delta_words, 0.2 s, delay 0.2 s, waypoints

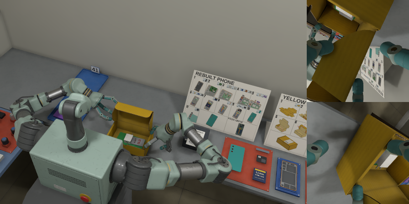R 73 1278 989, -47 87 15, -83 -49 26, 91, tips 0 -53 147, 46 26 147, -46 27 147. L -144 1218 1132, 82 50 -27, -26 75 61, 72, tips 0 43 147, 40 -23 147, -37 -21 147. Base. Camera 2151, 4 71 71, 100 -6 0

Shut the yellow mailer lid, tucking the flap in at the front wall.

R right 1 down 11 near 1 tipright 2 close 15t500499500i497489500m500494501 L left 13 away 7 tipaway 0 close 4t500499500i496502499m501500500 B500500500
